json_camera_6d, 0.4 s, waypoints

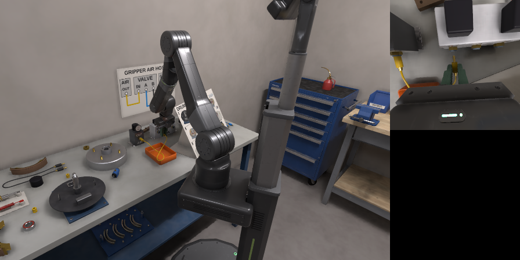R -187 21 1405, -17 75 64, 73 -34 59, 12. Base. Camera 1568, 4 -89 -45
{"arm": {"position": [-0.187, 0.021, 1.405], "rotation": [-0.658, -0.567, 0.496, 0.735, -0.339, 0.588], "gripper": 0.012}, "base": [0.000, 0.000, 0.000]}

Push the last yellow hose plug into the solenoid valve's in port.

{"arm": {"position": [-0.199, 0.015, 1.416], "rotation": [-0.658, -0.569, 0.493, 0.735, -0.343, 0.585], "gripper": 0.000}, "base": [0.000, 0.000, 0.000]}
